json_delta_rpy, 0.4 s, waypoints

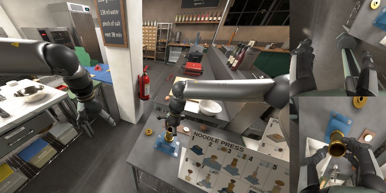R 520 -125 185, 1 -2 -100, 99 12 1, 43, tips 0 -33 145, 23 17 146, 0 28 147, -23 17 146. L 415 252 344, 0 0 -100, 0 -100 0, 126, tips 0 76 145, 23 -74 147, 0 -74 147, -23 -74 147. Base. Camera 142 8 715, 80 7 -59, 8 -100 0

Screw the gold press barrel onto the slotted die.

{"right": {"position": {"x": -1.0, "y": 0.7, "z": 0.0}, "rotation": {"roll": 0.1, "pitch": 0.3, "yaw": 22.0}, "grip": 0.38, "thumb": {"thumb_x": 0.0, "thumb_y": -3.2, "thumb_z": 0.0}, "index": {"index_x": 0.0, "index_y": 4.4, "index_z": 0.1}, "middle": {"middle_x": 0.0, "middle_y": 3.7, "middle_z": 0.0}, "ring": {"ring_x": 0.0, "ring_y": 5.0, "ring_z": 0.1}}, "left": {"position": {"x": -0.2, "y": -0.2, "z": 0.1}}, "base": {"forward": -0.1, "left": 0.0, "turn_left": 0.0}}
